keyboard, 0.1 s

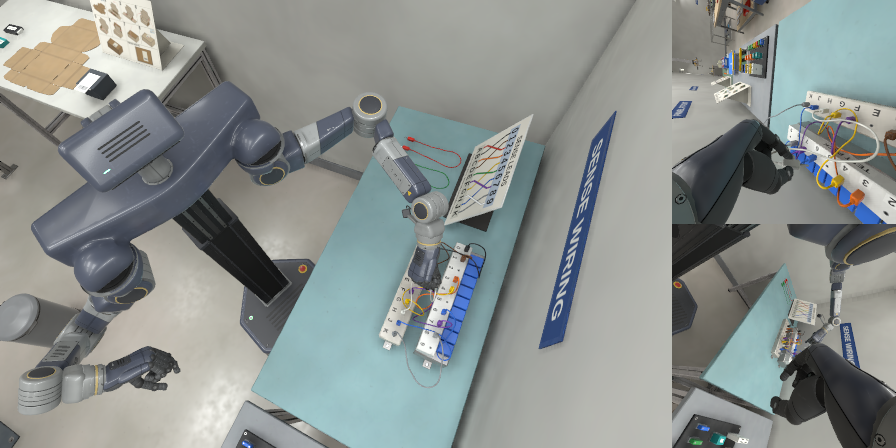R -496 874 52, 46 82 -33, 58 0 81, 14, tips 15 26 124, 15 68 125, 6 43 74, -10 40 66, -22 39 59. L 153 997 292, 52 79 -32, 71 -20 68, 0, tips 13 -37 124, 20 -58 126, 7 -45 63, -10 -43 56, -22 -42 51. Base. Camera 1222, -11 89 44, 99 12 0

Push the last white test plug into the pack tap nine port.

R> x1 L> a5 f7 s22 k3 q2 l1
